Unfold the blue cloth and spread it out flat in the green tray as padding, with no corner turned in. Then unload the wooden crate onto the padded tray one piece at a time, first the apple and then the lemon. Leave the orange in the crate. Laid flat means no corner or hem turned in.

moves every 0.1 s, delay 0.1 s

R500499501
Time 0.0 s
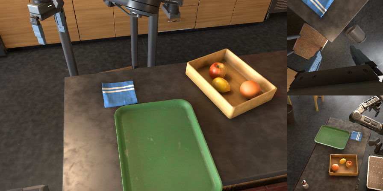C546 R416634456505599489455492411094e497583432

R501499499500501500500
R502501497499503500500
R504503492498506499500
R506506485496510498500
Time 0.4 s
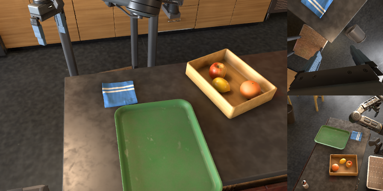C546 R416634454504599488453492412094e497584432

R509508479495513498500
R511510475495516498500
R512510474494517498500
R512510474494517498500
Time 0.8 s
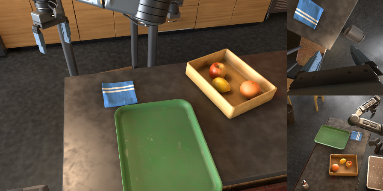C546 R421639444504598480434487426094e504592432

R512511475494518498500e523513506
R512511478494518498500e525499512
R513510479493518498500e527499513
R514510480493518498500e526509511
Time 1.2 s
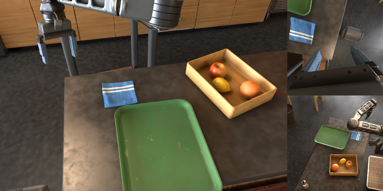C546 R426644433500596471417484447094e514595436

R515511482494518498500
R515511484494518498500
R515510486494517498500
R515511487494517498500
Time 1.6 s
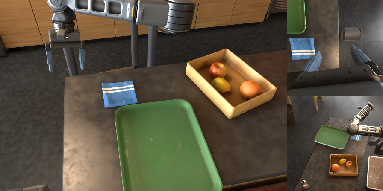C546 R431649427494593465407483469094e522600439

R511508491496513498500e519520510
R505503496498506499500e509523502
R500499500e500523496
R499498501499500500491e496526494
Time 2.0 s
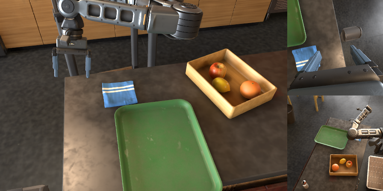C546 R435652423490592462403483484094e529609442

R503502499498505499500e502524500
R510506495496511499482
R516510492495516498500e524526520
R517511493494518498474e525537523
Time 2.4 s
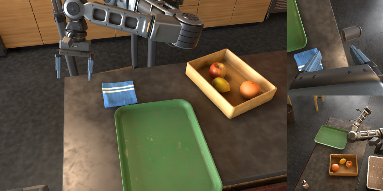C546 R438654422487590459401484495088e531618443

R516511494494517498500e521545523
R517510495494517498483e519546526
R519511497494518498500e516547530
R519511498494518497500e517540532
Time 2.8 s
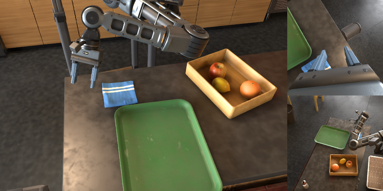C546 R445659419478587457403487522057e540635453

R513508499496513498500e511529524
R506503500498506499500e500523511
Re492523501
R499498501500500500491e489522498
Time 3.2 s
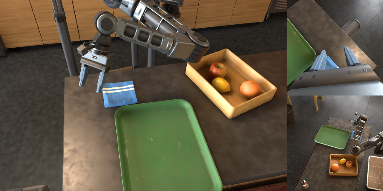C546 R450662418473586456408490537057e545649463

R504501501499505499500e500516508
R512506501496511498500e513510524
R512509501496511499500e512516526
R501499500500500500500e500500500
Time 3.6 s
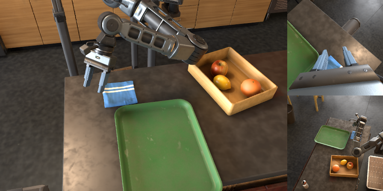C546 R454663418471585455411494546048e545655467

hold
R495498501501498501500
hold
hold
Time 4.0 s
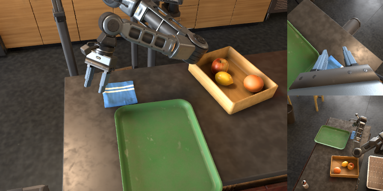C546 R453663418472585455410494544048e545655468

R500499501500500500500
Re503493501
Re506487501
Re507483501
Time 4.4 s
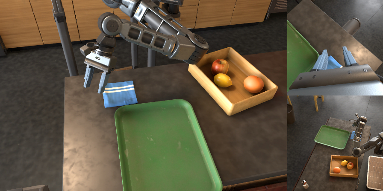C546 R453663418472585455410494544048e546652467

hold
R499498501
hold
hold
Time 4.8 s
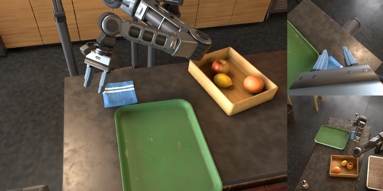C546 R453663418472585455410494544048e547650467

hold
hold
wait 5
R499496501
R499490501e500492500
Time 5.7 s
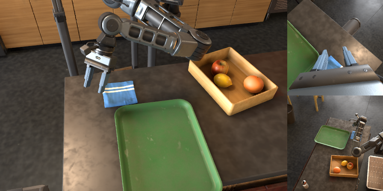C546 R453663418472585455410493544048e547650467

R499482501e500484501
R499476501e500478501
R500476501e500477500
R500477500e500479500
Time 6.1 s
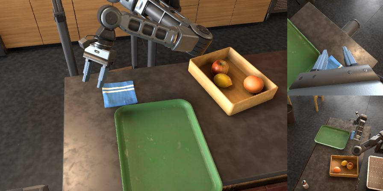C546 R453655418472585455410494544048e547644467

R499484500e500485501
R499493501
hold
hold
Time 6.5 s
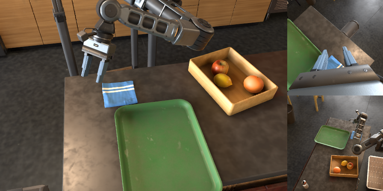C546 R453650418472585455410493544048e547637467

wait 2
R499499501
Re500500501
Re500499504
Re500497506
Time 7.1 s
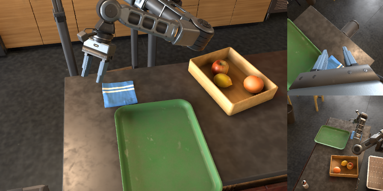C546 R453650418472585455410493544048e547637467

Re500497508
Re499497508
Re500497507
hold
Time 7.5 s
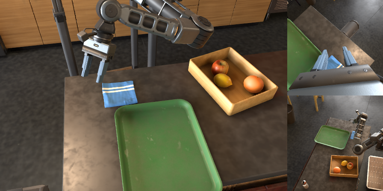C546 R453650418472585455410494544048e547636471

hold
hold
hold
hold
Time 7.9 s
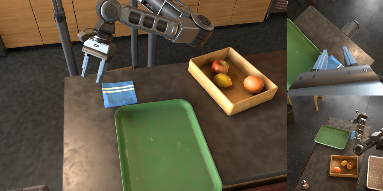C546 R453650418472585455410493544048e547636471

R499497501e500498501
R499493501e500495501
R500487501e500489501
R500480501e500482500
R499474501e500476498
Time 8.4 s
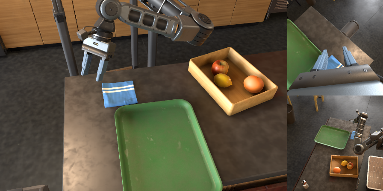C546 R453648418472585455410493544048e547633471

R499473501e500475497
R499477501e500479499
R499479501e500480500
R499479500e500481500
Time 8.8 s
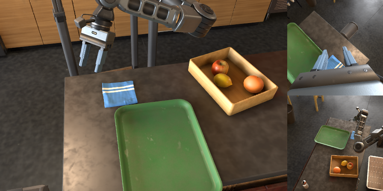C546 R453638418472585455410494544048e547623470

R499478500e500480500
R499478501e500480500
R499479501e500481501
R499479501e500480501
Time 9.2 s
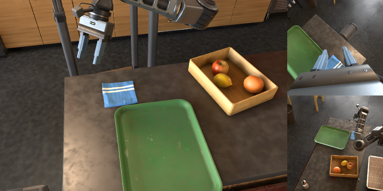C546 R453629418472585455410493544048e547615470

R499479501e500480501
R500482501e500483503
R500489501e500490503
hold
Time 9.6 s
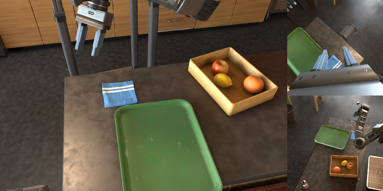C546 R453622418472585455410493544048e547607471

R499499501
hold
hold
R500502501500499500482e497508502
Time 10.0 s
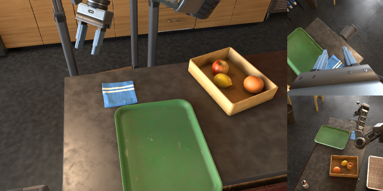C546 R453621418472585455410493544048e547606471

R501508501499498499500e494519506
R504518502499495499500e491531513
R506527502498493499500e492533519
R508538502498490499500
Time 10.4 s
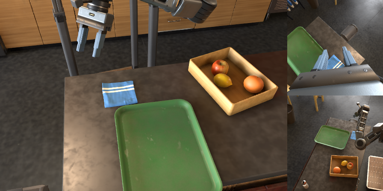C546 R454625418474585453409494541042e545613474

R510544502498488498500
R511546502497488498500
R511546503497488498500e494529534
R510546503497488499500e492527533
